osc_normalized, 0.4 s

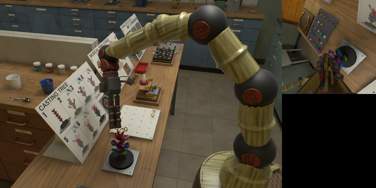R 533 -27 1023, -24 60 -76, 51 -59 -62, 3. Base. Camera 281 589 1594, 19 -81 -55, -97 -23 0

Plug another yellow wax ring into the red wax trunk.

[0.004, -0.008, 0.006, 0.000, 0.000, 0.000, 0.73, 0.000, 0.000, 0.000]
